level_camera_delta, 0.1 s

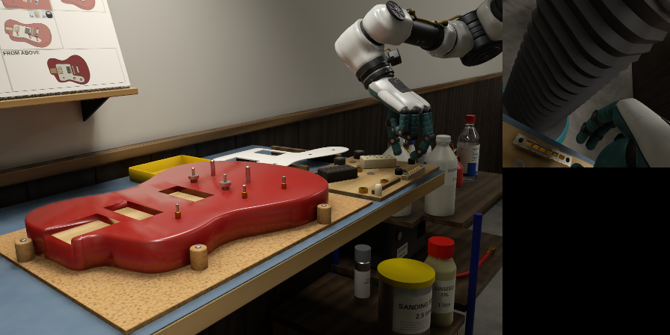R 287 192 878, -1 100 0, 67 0 -74, 23, tips 15 28 124, 24 65 125, 6 66 125, -10 40 66, -22 39 60. Base. Camera 258, -1 24 97, 100 4 0

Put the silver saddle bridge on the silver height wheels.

R506512503500490499501t500499500i500500500m500499499r500500500l500499500 B500500500
